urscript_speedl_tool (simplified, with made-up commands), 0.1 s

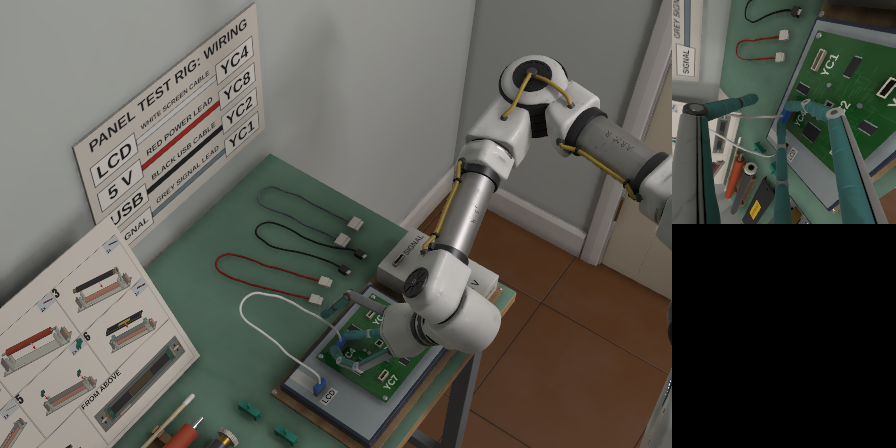R 16 1372 871, -58 74 35, 51 66 -55, 42, tips 0 -51 199, 14 -1 201, -17 4 202. Base. Camera 1437, 0 78 63, 100 0 0

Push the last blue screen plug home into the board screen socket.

speedl(in_tool([0.006, -0.002, 0.001, -0.54, 0.11, 0.00]), a=5)
rq_move(215)
set_thumb([0.000, 0.000, 0.000])
set_index([0.000, 0.000, 0.000])
set_middle([0.000, 0.000, 0.000])
set_base([0.000, 0.000, 0.00])
